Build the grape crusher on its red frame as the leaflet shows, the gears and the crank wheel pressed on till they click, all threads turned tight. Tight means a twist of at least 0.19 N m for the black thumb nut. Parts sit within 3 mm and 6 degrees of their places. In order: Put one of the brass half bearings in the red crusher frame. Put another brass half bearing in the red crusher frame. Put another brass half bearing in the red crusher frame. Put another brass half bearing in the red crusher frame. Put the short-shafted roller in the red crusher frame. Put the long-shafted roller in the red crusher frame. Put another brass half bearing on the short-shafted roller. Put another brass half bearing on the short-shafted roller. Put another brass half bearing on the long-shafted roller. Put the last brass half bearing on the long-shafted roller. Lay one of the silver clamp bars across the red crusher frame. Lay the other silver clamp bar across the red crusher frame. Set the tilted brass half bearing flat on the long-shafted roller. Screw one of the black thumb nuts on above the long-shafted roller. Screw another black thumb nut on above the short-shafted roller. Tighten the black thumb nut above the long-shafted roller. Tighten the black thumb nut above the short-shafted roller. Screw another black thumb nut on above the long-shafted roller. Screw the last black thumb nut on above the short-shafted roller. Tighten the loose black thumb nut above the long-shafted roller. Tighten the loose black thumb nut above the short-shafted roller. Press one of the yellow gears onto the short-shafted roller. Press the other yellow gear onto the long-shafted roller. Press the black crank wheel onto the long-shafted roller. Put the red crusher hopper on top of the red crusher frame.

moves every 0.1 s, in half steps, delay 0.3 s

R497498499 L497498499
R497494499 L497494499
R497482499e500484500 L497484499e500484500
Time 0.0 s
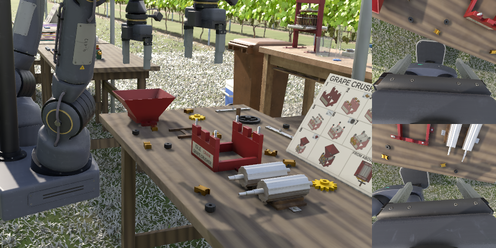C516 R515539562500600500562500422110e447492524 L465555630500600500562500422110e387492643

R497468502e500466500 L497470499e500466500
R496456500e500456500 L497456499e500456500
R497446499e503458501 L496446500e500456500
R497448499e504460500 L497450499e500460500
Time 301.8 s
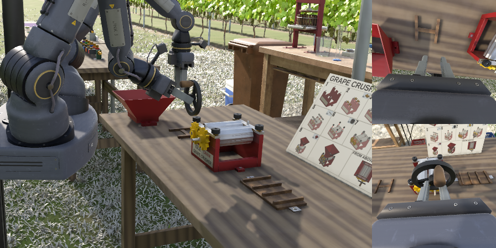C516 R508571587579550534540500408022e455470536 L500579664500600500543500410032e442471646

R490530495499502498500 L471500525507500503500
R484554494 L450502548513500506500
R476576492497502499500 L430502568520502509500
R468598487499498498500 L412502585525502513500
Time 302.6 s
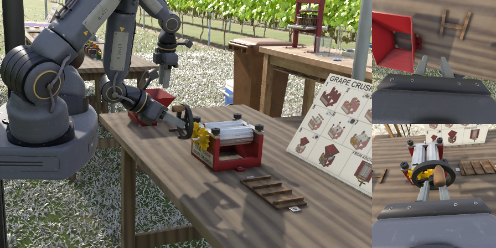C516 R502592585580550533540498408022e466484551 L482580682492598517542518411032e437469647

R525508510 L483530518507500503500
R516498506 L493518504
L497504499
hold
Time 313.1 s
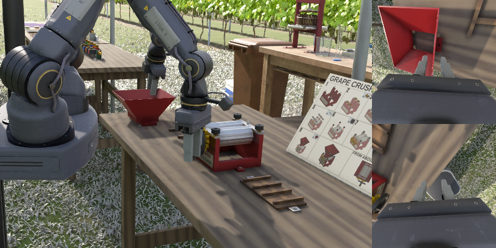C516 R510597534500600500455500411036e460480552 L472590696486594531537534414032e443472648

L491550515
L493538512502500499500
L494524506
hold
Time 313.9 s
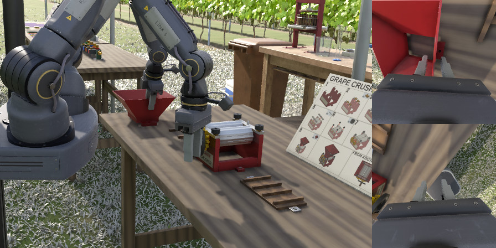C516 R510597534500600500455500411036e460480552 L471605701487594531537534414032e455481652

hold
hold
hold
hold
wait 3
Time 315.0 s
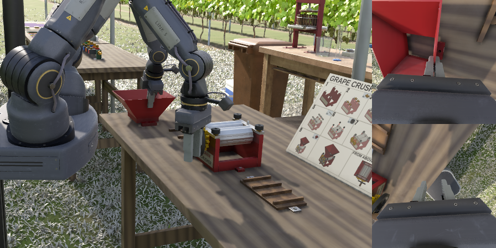C516 R510597534500600500455500411036e460480552 L471605701487594531537534413003e455481653

L522428453496532500500
L541438419494542502500
L554450392494548502500
L557458385496548500500
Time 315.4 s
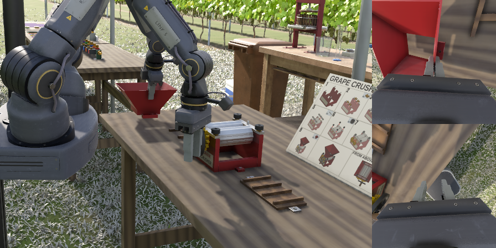C516 R510597534500600500455500411036e460480552 L472594698490595530528531409003e446475652

L558460382494548499500
L556460384496546498500
L558460382499548498500
L560458379501550497500
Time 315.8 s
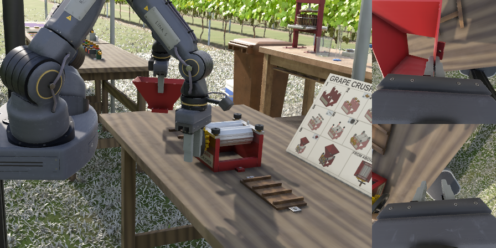C516 R510597534500600500455500411036e460480552 L484584675500597526493526404003e435468646

L559460380500548496500
L559460380501548494500
L560458379504548495500
L560458381504548495500
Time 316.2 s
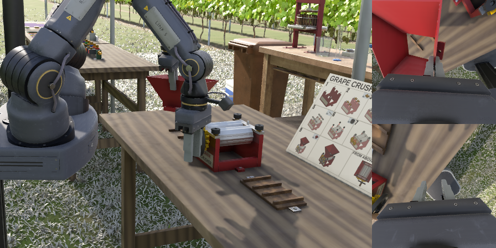C516 R510597534500600500455500411036e460480552 L497576649510597522459524412003e433466642

L560460381505548492500
L556462384506548491500
L549476398507546493500
L539500423507540493500
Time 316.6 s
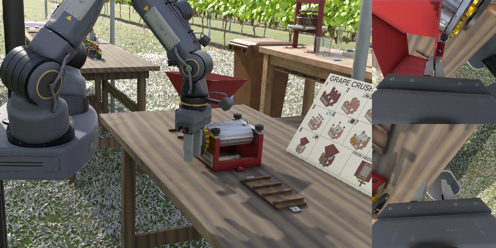C516 R510597534500600500455500411036e460480552 L510568623520597517431526433003e437466636

L523520454506528494500
L509528480504514495500
L501524497
L498510504501500497500
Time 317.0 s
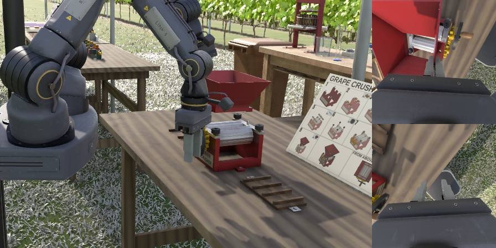C516 R510597534500600501455500411036e460480552 L519566603529595514414532460003e444468629

hold
L498494501
hold
hold
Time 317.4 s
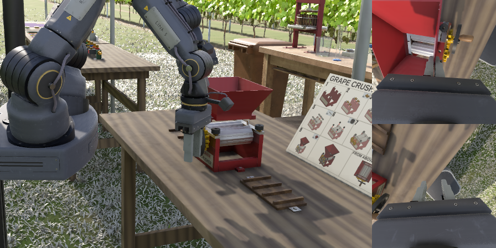C516 R510597534500600501455500411036e460480552 L520570602530595513413533463003e448469627

hold
L498496501502500496500
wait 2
L497502499500500496500
L499508498
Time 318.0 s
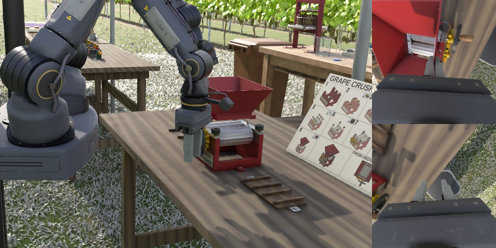C516 R510597534500600501455500411036e460480552 L520570602530594513413533463003e447469627

L499510498500500496500
L499508498
L497506499
L497504499
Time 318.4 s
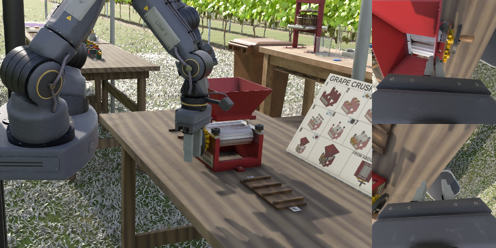C516 R510597534500600501455500411036e460480552 L520571602531594513413534463003e448469627

L497504499
L498504501
L498502501
hold
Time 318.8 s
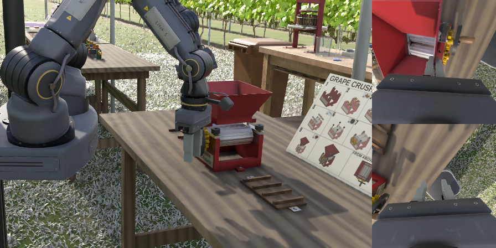C516 R510597534500600501455500411036e460480552 L520574602532594512414534463003e449470626

hold
hold
hold
L499498498
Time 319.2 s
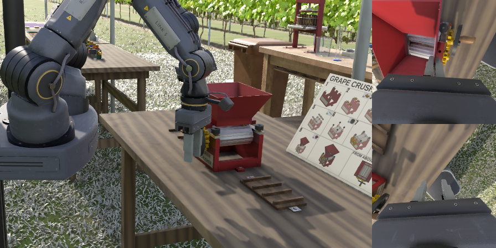C516 R510597534500600501455500411036e460480552 L520575602532594513414534463003e449470626

L499504498
L497508499
hold
L497498499
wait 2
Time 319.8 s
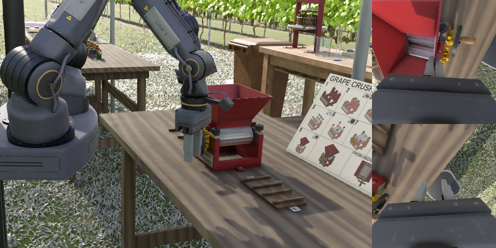C516 R510597534500600501455500411036e460480552 L520577602532594513414534463003e450470625

L497500499500500500540
L497500499500500500540
L497500499502500499540
L497500499502500499540
L498498501499500498536
hold
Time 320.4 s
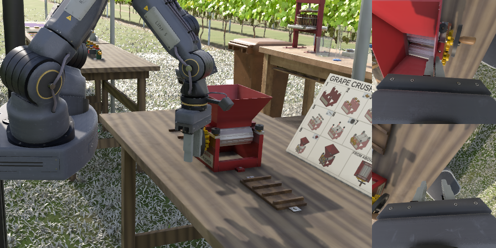C516 R510597534500600501455500411036e460480552 L520577602532594513414534463003e451470625

hold
hold
L496492498
L491480496
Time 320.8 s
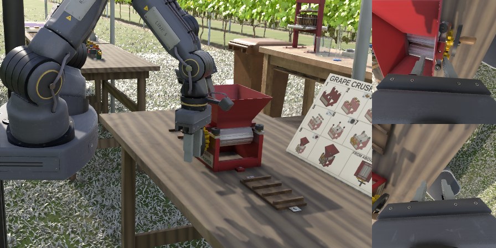C516 R510597534500600501455500411036e460480552 L520577602532594513414534463044e450470625

L484462494500498500500
L479442492500496500500
L467434504495486503500
L453436530487468506500
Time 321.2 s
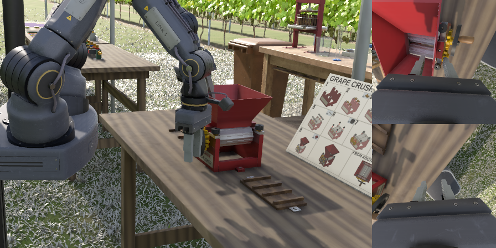C516 R510597534500600501455500411036e460480552 L519574602532594513414534463044e449470626

R498498501 L442454561481454507500
L435476589480450510500
L435492603481450512500
L436498605485450510500
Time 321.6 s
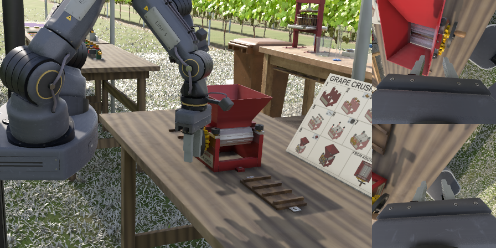C516 R510597534500600501455501411036e460480552 L511561605528595512421529447044e438466631

L436500605488452510500
L436500605489452512500
L435498603489450512500
L437496602489452512500
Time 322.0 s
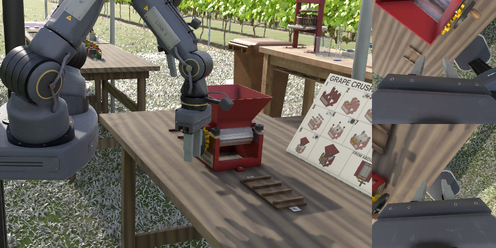C516 R510597534500600501455500411036e460480552 L498559628517598507445515418044e423464643

L444498590493458512500
L452498578495462510500
L466498555498472508500
L474498538499482506500
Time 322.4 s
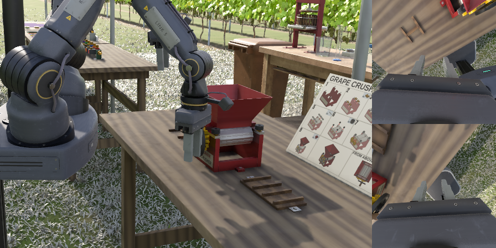C516 R510597534500600501455500411036e460480552 L484559651506600502477503403044e412465647

L484498520499490503500
L493498507
hold
hold
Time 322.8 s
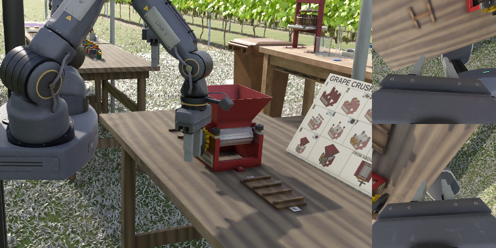C516 R510597534500600500455500411036e460480552 L478559662501600500496500400044e409465648

hold
hold
hold
L498500497
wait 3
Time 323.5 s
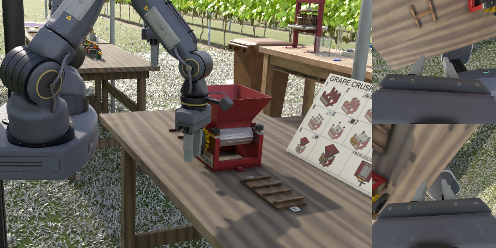C516 R510597534500600500455500411036e460480552 L477559662500600500497500400044e409465648

hold
hold
hold
hold
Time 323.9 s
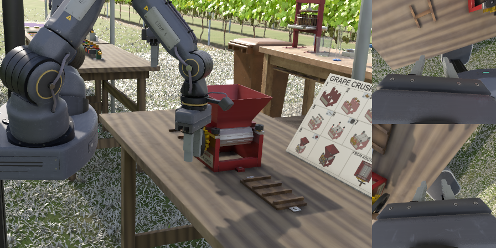C516 R510597534500600500455500411036e460480552 L477559662500600500497500400044e409465648

hold
hold
hold
hold
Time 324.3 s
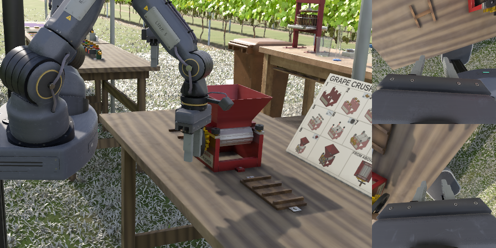C516 R510597534500600500455500411036e460480552 L477559662500600500497500400044e409465648

done
